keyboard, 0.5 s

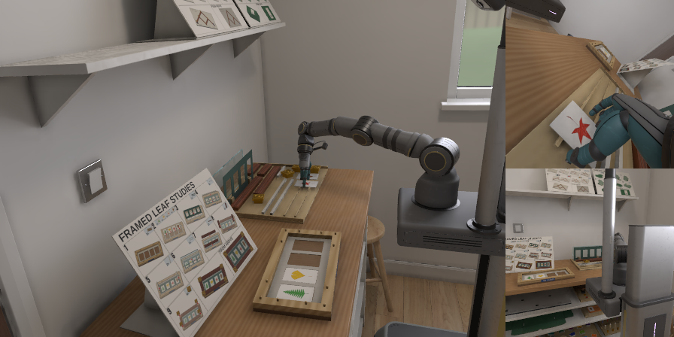R 171 674 1562, 0 100 0, -33 0 -95, 44, tips 13 0 104, 13 78 105, 5 37 62. Base. Camera 702, -3 36 93, 100 7 0

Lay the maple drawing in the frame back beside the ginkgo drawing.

> f2 x6 thumb 0 7 0 index 0 -7 0
